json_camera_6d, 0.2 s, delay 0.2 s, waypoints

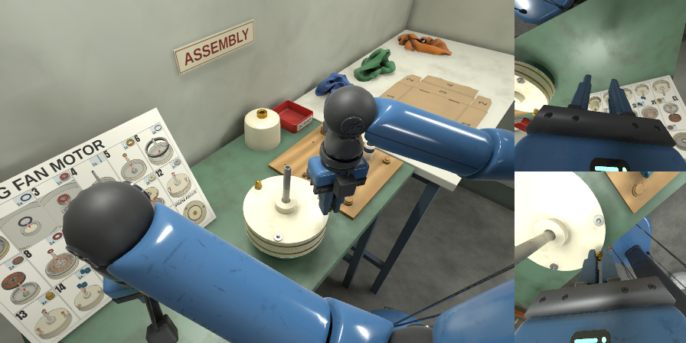R 145 68 601, 4 70 71, 98 -18 13, 12. L -135 180 451, -1 60 80, -96 22 -17, 34. Base. Camera 618, -3 -71 -71
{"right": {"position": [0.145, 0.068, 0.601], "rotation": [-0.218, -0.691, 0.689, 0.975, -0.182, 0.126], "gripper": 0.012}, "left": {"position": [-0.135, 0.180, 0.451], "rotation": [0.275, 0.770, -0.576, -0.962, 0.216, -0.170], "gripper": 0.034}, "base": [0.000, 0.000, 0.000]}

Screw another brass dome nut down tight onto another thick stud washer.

{"right": {"position": [0.061, 0.087, 0.562], "rotation": [-0.168, -0.694, 0.700, 0.985, -0.143, 0.095], "gripper": 0.000}, "left": {"position": [-0.134, 0.181, 0.451], "rotation": [0.276, 0.772, -0.573, -0.961, 0.218, -0.169], "gripper": 0.034}, "base": [0.000, 0.000, 0.000]}
